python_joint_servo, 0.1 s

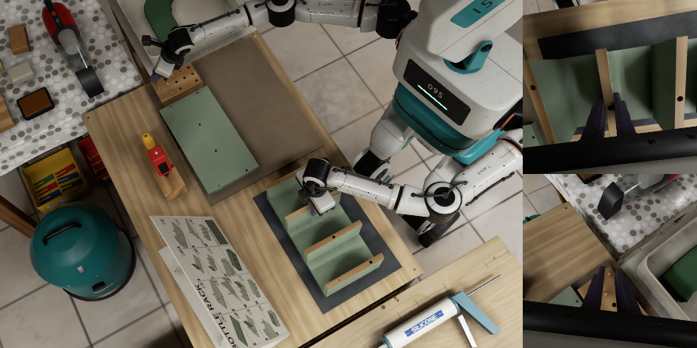R joints 85 56 -89 35 71 -63 -138, 586 -716 97, 28 -42 -86, -84 -55 0, 20. L joints 89 -2 -90 59 89 -89 49, 520 -45 87, 0 0 -100, 22 98 0, 15. Torso joints 330. Base. Camera 937 314 1628, -22 -32 -92, -75 66 -5
right.servo_j([1.489, 0.969, -1.550, 0.617, 1.237, -1.093, -2.409])
right.gripper.move(0.020)
left.servo_j([1.552, -0.037, -1.571, 1.038, 1.552, -1.559, 0.858])
left.gripper.move(0.015)
torso.move(0.330)
base.move(0.000, 0.000, 0.000)

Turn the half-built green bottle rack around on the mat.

right.servo_j([1.489, 0.970, -1.550, 0.618, 1.237, -1.093, -2.409])
left.servo_j([1.550, -0.031, -1.573, 1.050, 1.550, -1.556, 0.872])
left.gripper.move(0.036)
